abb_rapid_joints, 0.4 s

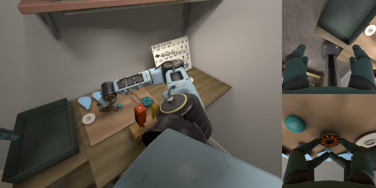R joints 51 74 -73 111 47 -59 -28, 505 -366 848, 45 -12 -88, 26 97 0, 45, tips 19 -29 130, 19 32 131, -19 5 124, -19 -5 124. L joints 106 18 -92 77 -76 96 -31, 510 46 1079, 0 0 -100, 0 -100 0, 112, tips 19 66 131, 19 -66 131, -19 -66 131, -19 66 131. Torso joints 700. Base. Head -62 45. Camera 93 -74 1402, 33 -62 -71, -88 -47 0
T_ROB_R: MoveAbsJ [51.3,74.3,-72.8,110.9,47.3,-59.3,-27.6], vmax, fine, tool0;
T_ROB_R: g_MoveTo 44.9;
T_ROB_R: Set_thumb [18.7,-28.7,130.0];
T_ROB_R: Set_index [18.6,32.4,131.2];
T_ROB_R: Set_middle [-18.6,5.0,124.3];
T_ROB_R: Set_ring [-18.6,-5.0,124.1];
T_ROB_L: MoveAbsJ [105.9,17.8,-92.0,76.7,-75.9,96.3,-30.6], vmax, fine, tool0;
T_ROB_L: g_MoveTo 111.7;
T_ROB_L: Set_thumb [18.6,66.1,131.0];
T_ROB_L: Set_index [18.6,-66.1,131.0];
T_ROB_L: Set_middle [-18.6,-66.1,131.0];
T_ROB_L: Set_ring [-18.6,66.1,131.0];
Set_torso [699.6];
Set_base [0.0,0.0,0.0];
Set_head [-62.0,44.9];

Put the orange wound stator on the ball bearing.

T_ROB_R: MoveAbsJ [51.2,86.2,-69.9,122.6,48.8,-69.4,-8.2], vmax, fine, tool0;
T_ROB_R: g_MoveTo 29.9;
T_ROB_R: Set_thumb [18.6,4.4,116.4];
T_ROB_R: Set_index [18.6,-18.7,105.1];
T_ROB_R: Set_middle [-18.6,-15.8,110.7];
T_ROB_R: Set_ring [-18.6,16.2,109.6];
T_ROB_L: MoveAbsJ [105.9,17.8,-92.0,76.6,-76.0,96.3,-30.7], vmax, fine, tool0;
Set_base [0.0,0.1,0.0];
